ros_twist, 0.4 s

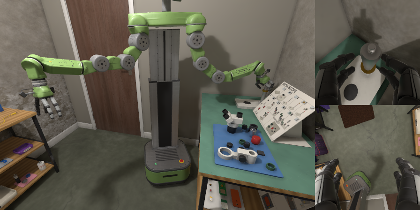R 432 -696 998, 15 2 -99, -58 -81 -10, 126, tips 18 -74 147, 18 74 147, -18 74 147, -18 -74 147. L 85 848 937, -17 65 -74, 96 26 0, 59, tips 18 37 146, 18 -37 147, -18 -38 147, -18 38 147. Base. Camera 1175 -187 1348, -90 9 -42, 11 99 -3

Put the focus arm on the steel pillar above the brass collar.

right_twist: {linear: {x: 0.000, y: -0.001, z: -0.001}, angular: {x: 0.00, y: 0.00, z: 0.00}}
right_gripper: {position: 0.126}
right_thumb: {thumb_x: 0.000, thumb_y: 0.000, thumb_z: 0.000}
right_index: {index_x: 0.000, index_y: 0.000, index_z: 0.000}
right_middle: {middle_x: 0.000, middle_y: 0.000, middle_z: 0.000}
right_ring: {ring_x: 0.000, ring_y: 0.000, ring_z: 0.000}
left_twist: {linear: {x: 0.069, y: -0.197, z: 0.081}, angular: {x: 0.02, y: -0.16, z: 0.02}}
left_gripper: {position: 0.059}
left_thumb: {thumb_x: 0.000, thumb_y: 0.000, thumb_z: 0.000}
left_index: {index_x: 0.000, index_y: 0.000, index_z: 0.000}
left_middle: {middle_x: 0.000, middle_y: 0.000, middle_z: 0.000}
left_ring: {ring_x: 0.000, ring_y: 0.000, ring_z: 0.000}
cmd_vel: {linear: {x: 0.000, y: 0.000}, angular: {z: 0.000}}
